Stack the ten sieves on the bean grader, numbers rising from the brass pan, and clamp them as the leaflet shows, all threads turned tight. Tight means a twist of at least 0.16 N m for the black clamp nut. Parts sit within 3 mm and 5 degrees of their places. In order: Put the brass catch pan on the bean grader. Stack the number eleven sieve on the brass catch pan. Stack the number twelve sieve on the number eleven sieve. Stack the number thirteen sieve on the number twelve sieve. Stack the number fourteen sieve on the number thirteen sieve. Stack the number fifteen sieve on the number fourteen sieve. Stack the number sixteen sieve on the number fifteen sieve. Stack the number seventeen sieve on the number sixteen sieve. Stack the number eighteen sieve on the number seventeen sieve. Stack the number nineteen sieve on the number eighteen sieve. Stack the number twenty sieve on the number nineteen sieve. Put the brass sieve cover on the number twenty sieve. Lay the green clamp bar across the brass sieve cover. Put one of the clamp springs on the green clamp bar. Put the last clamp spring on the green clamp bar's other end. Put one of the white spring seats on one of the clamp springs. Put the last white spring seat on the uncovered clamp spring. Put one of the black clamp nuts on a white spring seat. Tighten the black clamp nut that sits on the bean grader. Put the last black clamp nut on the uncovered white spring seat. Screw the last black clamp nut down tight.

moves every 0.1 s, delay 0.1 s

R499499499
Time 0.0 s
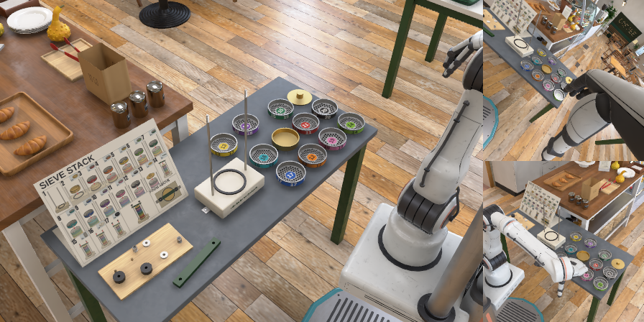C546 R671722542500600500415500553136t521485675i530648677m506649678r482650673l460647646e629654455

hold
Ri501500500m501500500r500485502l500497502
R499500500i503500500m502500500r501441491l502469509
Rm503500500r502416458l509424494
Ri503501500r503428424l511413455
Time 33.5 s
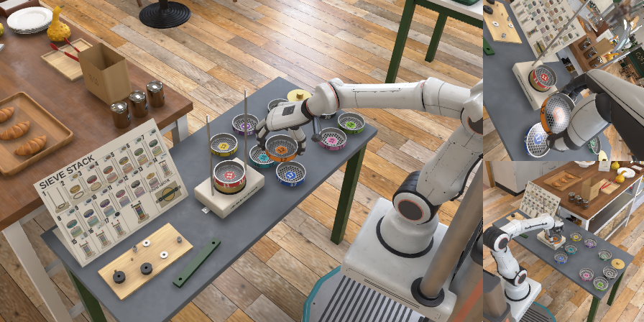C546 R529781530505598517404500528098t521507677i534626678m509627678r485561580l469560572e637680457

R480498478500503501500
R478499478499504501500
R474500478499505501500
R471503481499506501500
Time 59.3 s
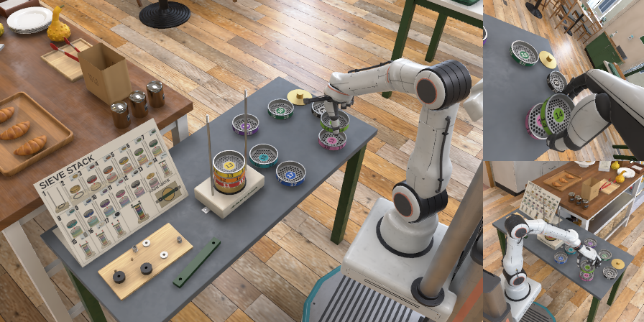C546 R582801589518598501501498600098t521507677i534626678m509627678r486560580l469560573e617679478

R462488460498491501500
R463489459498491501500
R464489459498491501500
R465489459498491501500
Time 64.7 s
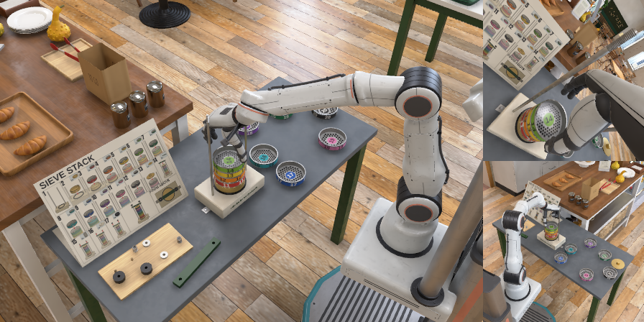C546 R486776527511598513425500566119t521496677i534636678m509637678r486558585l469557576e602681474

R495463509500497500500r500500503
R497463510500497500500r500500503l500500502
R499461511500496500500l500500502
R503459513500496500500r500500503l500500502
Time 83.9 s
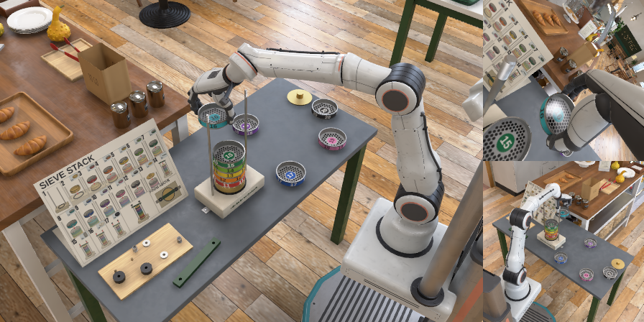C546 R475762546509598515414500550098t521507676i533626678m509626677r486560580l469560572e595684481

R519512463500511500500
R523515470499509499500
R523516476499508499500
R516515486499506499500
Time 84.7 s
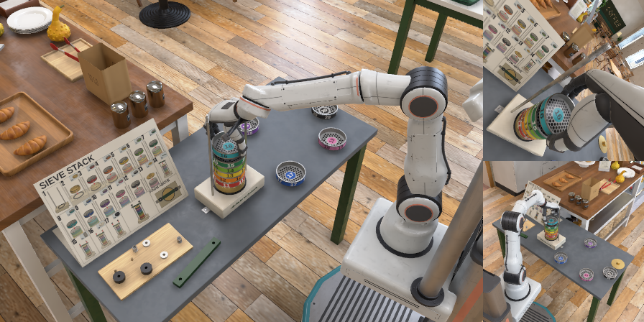C546 R487772526511598513427499568098t522507676i533626678m509626677r486560580l469560572e605680473

hold
hold
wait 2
R502499501
hold
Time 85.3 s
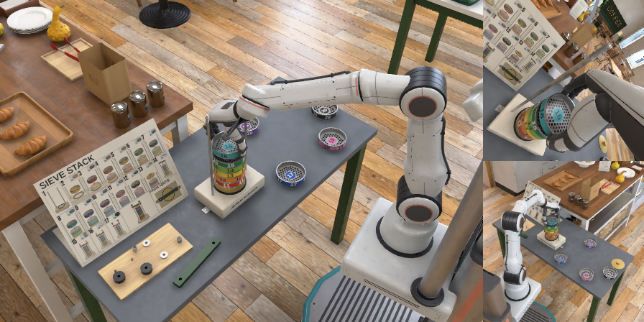C546 R487772526512598513427500568098t522507676i533626678m509626677r486560580l469560572e604680473

hold
hold
R501502499
R500505499
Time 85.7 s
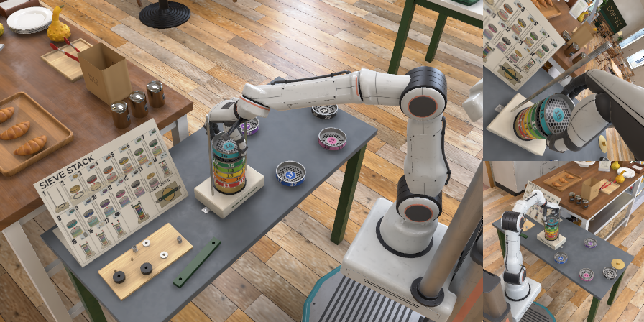C546 R487772526512598513427500568098t522507676i533626678m509626677r486560580l469560572e604680473

R500507500
R501507500
R501505500
R501502500
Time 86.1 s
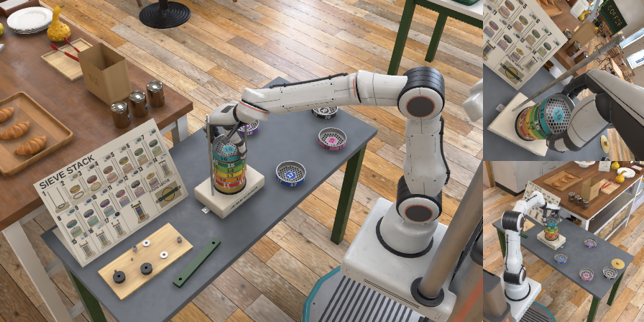C546 R487776526512598513427500568098t522507676i533626678m509626677r486560580l469560572e603681473

R501500500
R501500500
R501500500
hold
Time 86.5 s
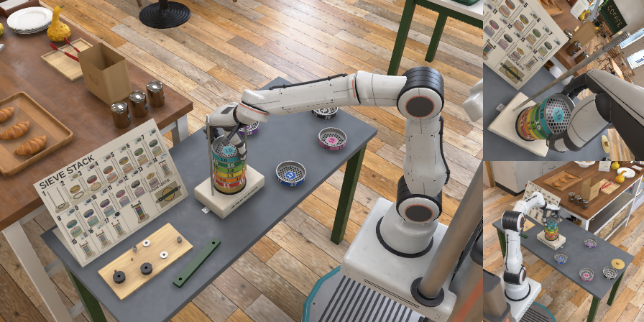C546 R487776526512598513427500568098t522507676i533626678m509626677r486560580l469560572e603681473

hold
Rt501508500i500496500m500495500
R501499500500499500500t500499500i500499500m500499500
Ri500501500m500501500
R501497500500501500500t500499500i500502500m500502500
R502490500t500499500i500503500m500503500
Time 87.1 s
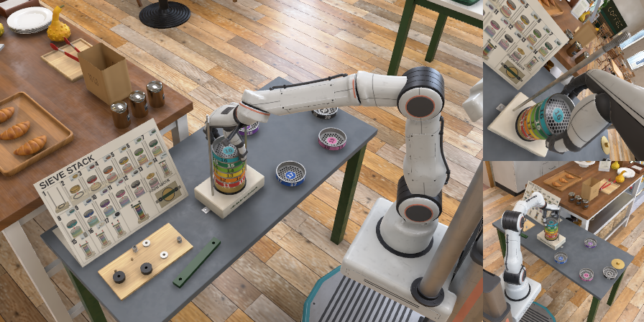C546 R487776526512598513426500567102t522504676i534627678m509627677r486560580l469560572e603681473

R503483498t500498500i500503500m500503500
R507477492500502500500t500492500i500508500m500508500r500500504l501497503
R511476485499504500500t500492500i500508500m500508500r500498505l500498504
R515478480499506500500r500496506l501497508
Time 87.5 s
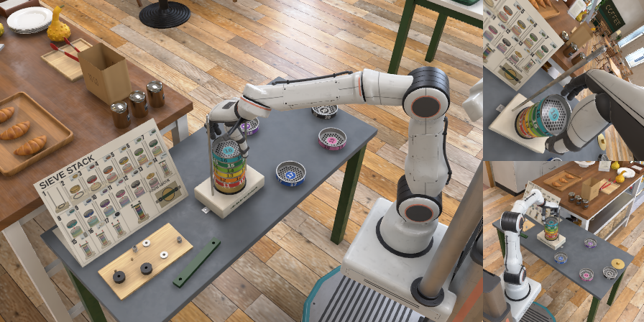C546 R488769524512598513428500570113t522499676i534634678m509633678r486560582l469558574e606680472

R519482478500507499500r500498508l501499505
R525486478500509499500
R530490479500511499500r500501505l500500502
R535498486499511499500r500500503l500500502
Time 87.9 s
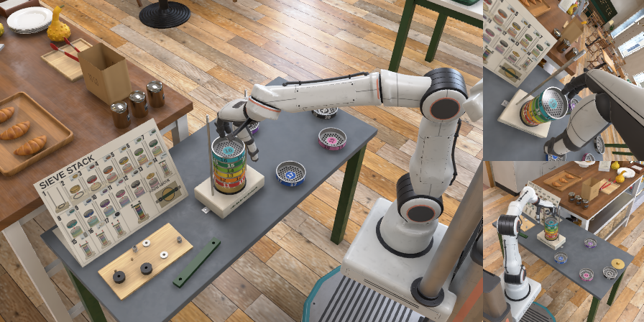C546 R497762514512599511437499578121t522495676i534637678m509637677r486557590l469556580e614679469

R538506494499512499500r500500503l500500502
R541514504499513499500l501500502
R540521511500513498500l501500502
R535529518499514498500
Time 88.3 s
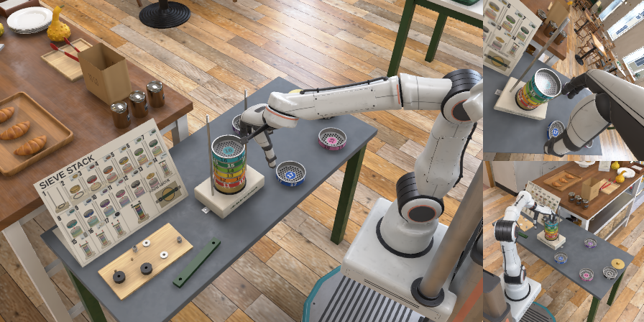C546 R513765513513599509452499588121t522495676i534637678m509637677r486557593l469556583e625678467

R529535523499515498500l500499502
R524540527500515499500
R521542528501514499500
R523544529501515499500
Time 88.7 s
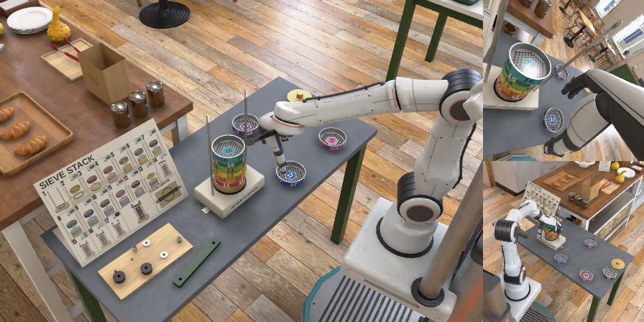C546 R525780523516599504472501596121t522495676i534637678m509637677r486557594l469555585e624678467

R525542530501515499500l501500500
R527541531501516499500
R526539531501516500500
R523538527501514500500
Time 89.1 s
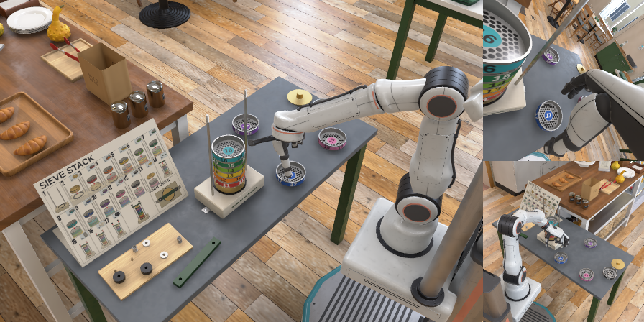C546 R535798536517598500495501600121t522495676i534637678m509637677r486557594l470555585e615679471

R519535522501511500500
R511527513502507500500
R506520506
R503511502
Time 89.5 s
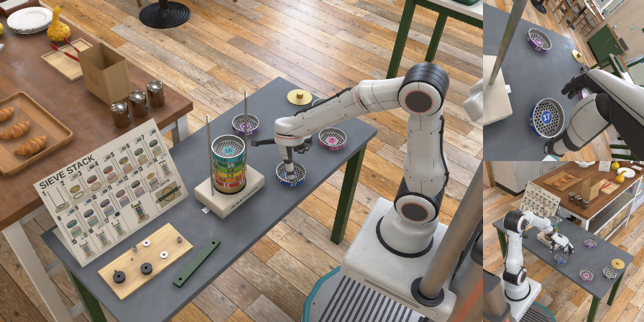C546 R542812544517599498509501600121t522495676i534637678m509637677r486557594l470555585e605680476

hold
hold
R501499499500501500500
hold
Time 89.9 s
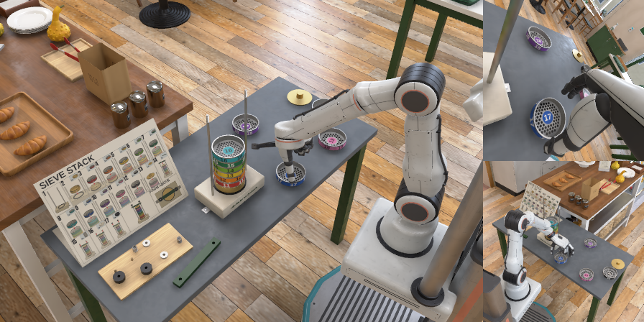C546 R542814544517599498509500600121t522495676i534637678m509637677r486557594l470555585e603681477

R500500500
R500501500
R499505500
R498511500t500505500i500496500m500497500
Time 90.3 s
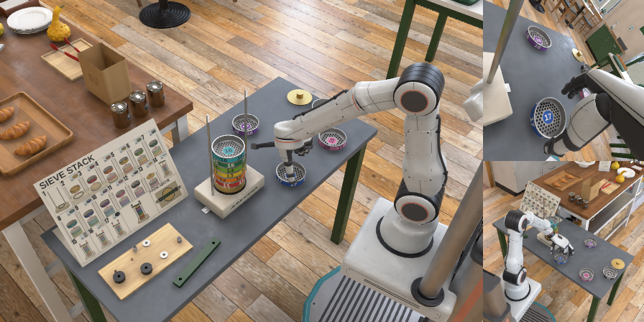C546 R542814544517599498510500600121t522495676i534637678m509637677r486557594l470555585e603681477

R498518500t500510500i500491500m500491500
R499521500t500514500i500487500m500487500
R500519500t499512500i500488500m500488500
R501513500t500505500i500498500m500498500l500500499
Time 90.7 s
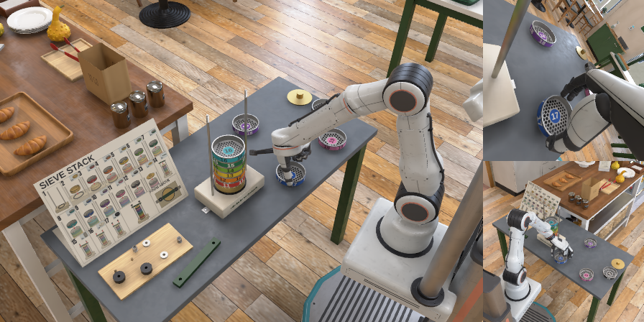C546 R541822544518598498510501600101t522505676i534627678m509627677r486557594l470555585e598683480

R501507500t500511501i500497501m500497500r500500497l500501497
Rt501517501i499495501m500495500r500500496l501500496
Ri499493501m500494500r500500496l501501496
Rt501517500i499492500m500492500r500500496l501501496
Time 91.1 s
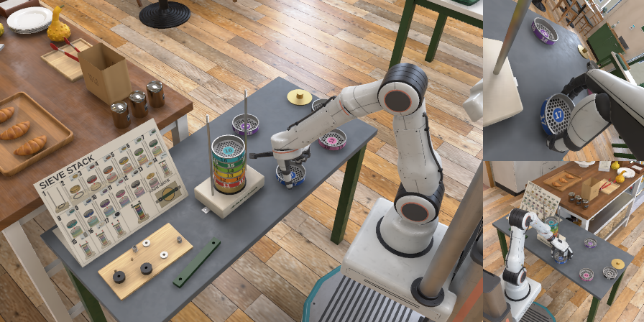C546 R541825544517598498510500600099t521507677i534627678m509627678r486557591l470556582e595684481

Rr500500496l501501496
Rr500501496
Rr500501496l500501497
Rr499501496l500501497
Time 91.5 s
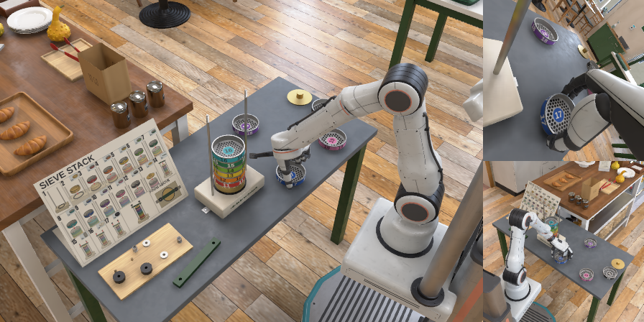C546 R541825544517598498510501600099t521507677i534626678m509627678r486557586l470557577e595684481

R501499500
R501492499r499501497l500501497
R500483498500499500500
R497471494500496500500
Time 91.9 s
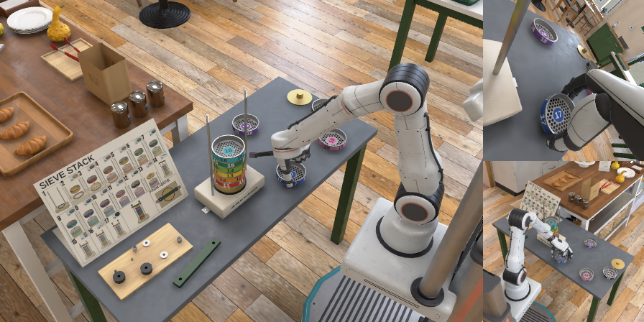C546 R541823543517598498510500600099t522507677i534627678m509627678r486558582l469559574e596683481

R494463488500493500500r500502498l500501499
R489458481500490500500
R485457475500487500500
R482457472500484500500
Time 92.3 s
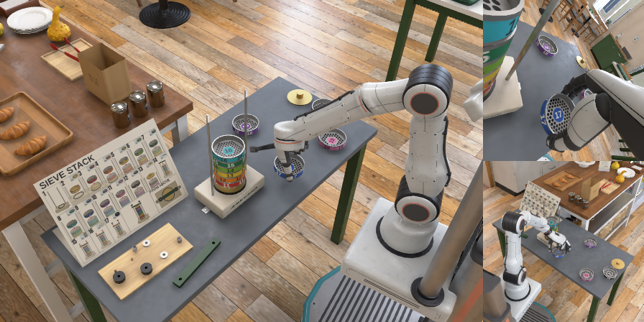C546 R537807537517599501497500600099t522507677i534627678m509627678r486560580l469560572e607680474

R481458472499484500500
R479458474499485500500
R477458476499485500500
R477457477498486499500
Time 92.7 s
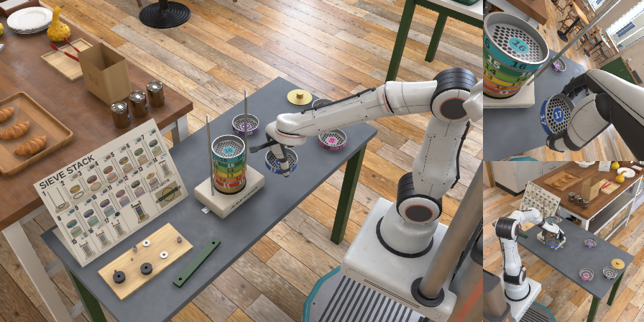C546 R529789526516598506474498597099t522507677i534627678m509627678r486560580l469560572e620678468

R478456479498486500500
R478458481499486500500
R476461482499486500500
R470470484499487500500
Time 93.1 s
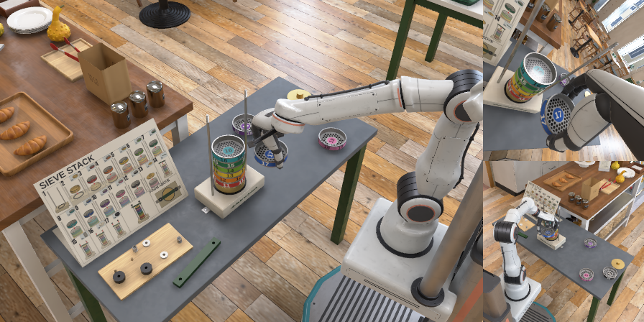C546 R519770517516598509455499589099t522507677i534627678m509627678r486560580l469560572e627678467

R466478489499488500500
R461485495499488500500
R461490503499488501500
R465496512499489501500
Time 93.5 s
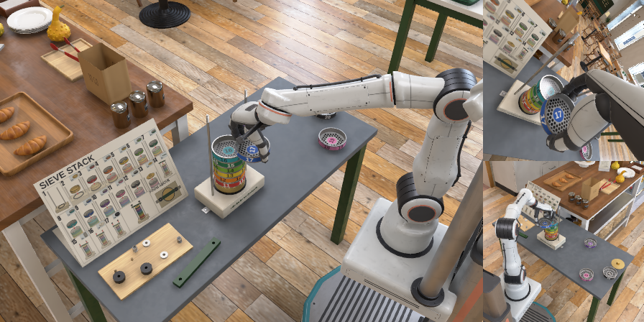C546 R503762513515598511439500579099t522507677i534627678m509627678r486560580l469560572e621678468

R471500519500491502500
R476504523500492502500
R480505523500494502500
R486507520500496502500
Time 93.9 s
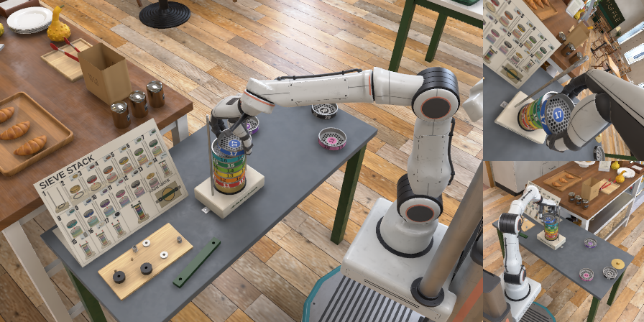C546 R491763521514598512429501570099t522507677i534627678m509627678r486560580l469560572e610679470

R491507515
R496504508
hold
R501499501501499501500
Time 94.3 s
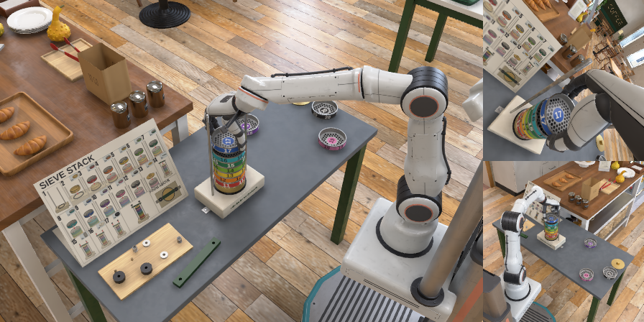C546 R487766525512598512427501568099t522507677i534627678m509627678r486560580l469560572e605680473

hold
R502499500
R502499500
R501502499
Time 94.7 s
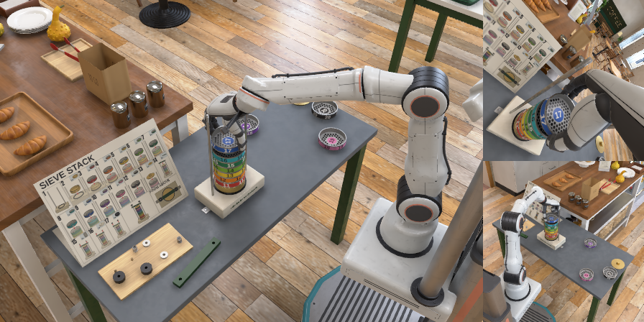C546 R487766526512598513426500568099t522507677i534627678m509627678r486560580l469560572e605680472

R501505499
R501507499
R501507500
R501505501
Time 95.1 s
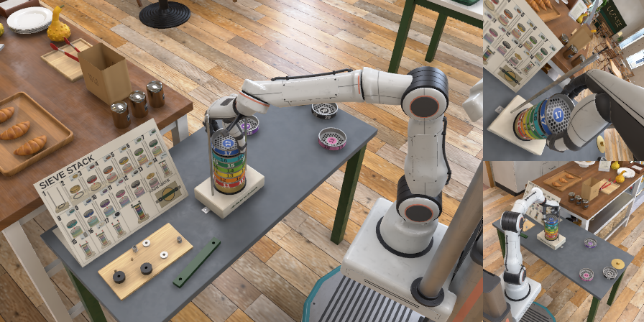C546 R487768525512598513426500568099t522507677i534627678m509627678r486560580l469560572e605680472

R502502501
R502501501
R502501500
hold
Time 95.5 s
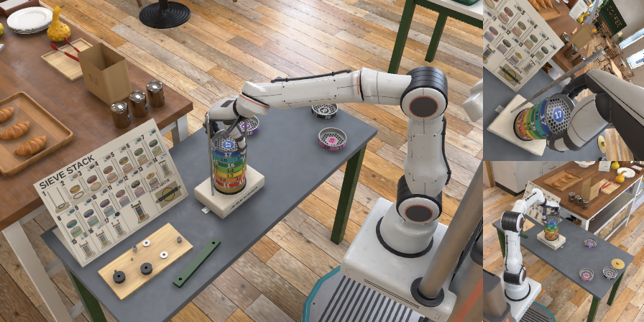C546 R487770526512598513426500568099t522507677i534627678m509627678r486560580l469560572e605680473

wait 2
Rt501508500i500496500m500496500
R501499500500499500500t501500500i500499500m500499500
R501499500500500500500t500499500i500501500m500501500
R501497501t500499500i500502500m500502500
R501491501t500499500i500503500m500503500
R500482502500501501500t500498500i500503500m500503500
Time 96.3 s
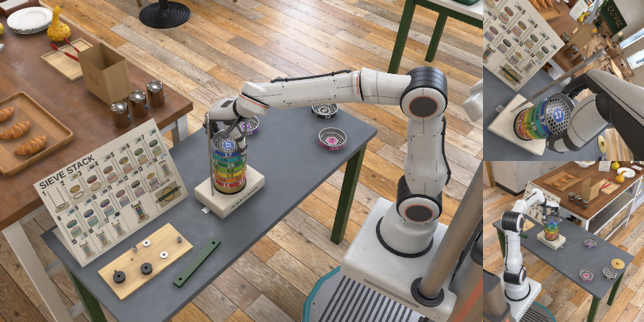C546 R487770525512598513426500568103t522505676i534628678m509629678r486560580l469560572e605680473

R496476507500502500500t499491500i500508500m500508500r500500504l501497503
R492474515500504500500r500498505l500498504
R488479524500506500500r500496506l501497508
R487483533500508500500r500498507l500499505
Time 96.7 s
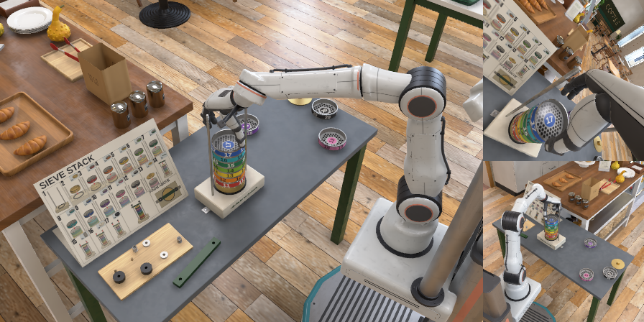C546 R485761529512598512429500570117t521497677i534636678m509636678r486559583l469557575e603681473

R490492542500511500500
R495500548500512500500r500501505l501500502
R502508549500512500500r500500503l501500502
R507511548501512500500r500500503l501500502
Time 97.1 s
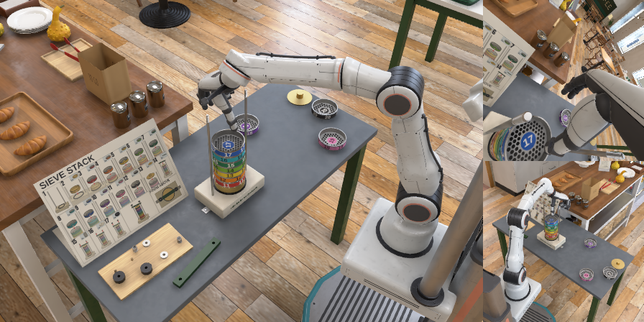C546 R480757546514599509440501580120t521495676i534637678m509637678r486557590l469556580e592685480

R510515548502512501500r500500503l500500503
R512518547502511501500
R515521547501511500500
R517524546501512500500l501499501
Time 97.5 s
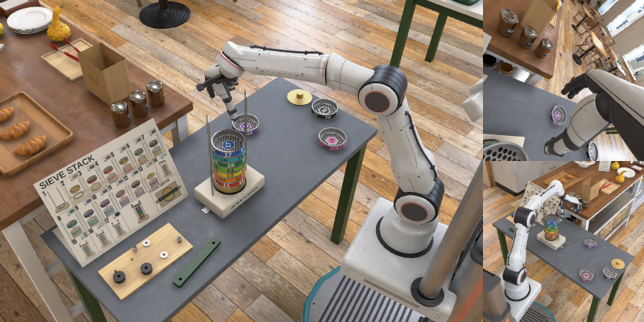C546 R483764566516599507455501589120t521495676i534637678m509637678r486557594l469556584e585689488

R517526544501512500500
R517528542502511500500
R516529539502510500500
R517531537501511500500
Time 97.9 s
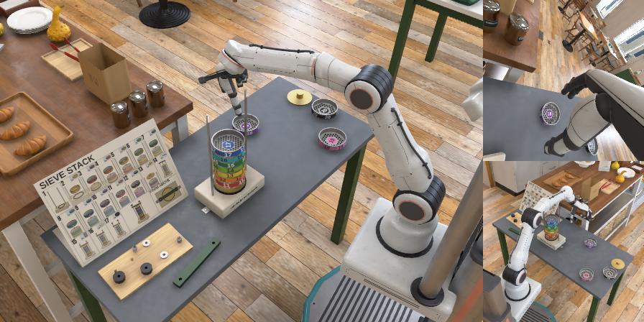C546 R490775586517598504472501596120t521495676i534637678m509637678r486557594l470555585e579695497

R515532533501511501500
R514534530502511501500
R513538526502511500500
R512542523501511500500
